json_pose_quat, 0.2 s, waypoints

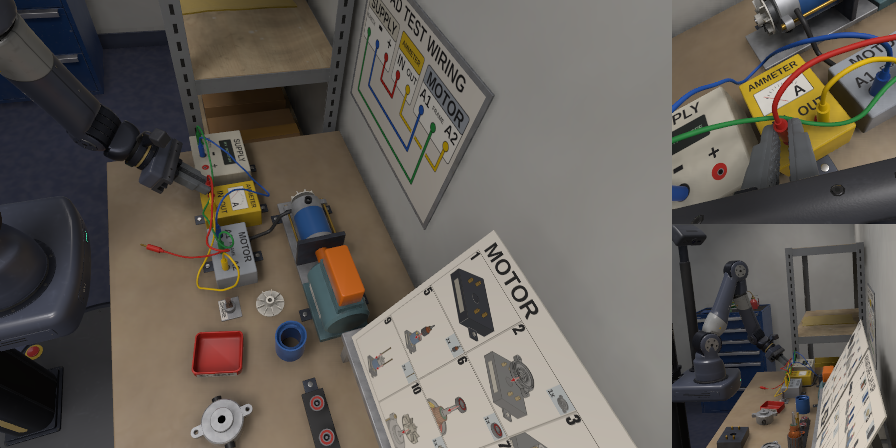R 419 124 88, 73 -22 -65, -27 -96 1, 11. Base. Camera 430 -483 765, 28 53 -80, 94 -31 12
{"arm": {"position": [0.419, 0.124, 0.088], "rotation": [0.064, 0.899, -0.122, 0.416], "gripper": 0.011}, "base": [0.000, 0.000, 0.000]}

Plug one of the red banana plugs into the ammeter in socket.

{"arm": {"position": [0.419, 0.124, 0.081], "rotation": [0.064, 0.900, -0.121, 0.414], "gripper": 0.000}}
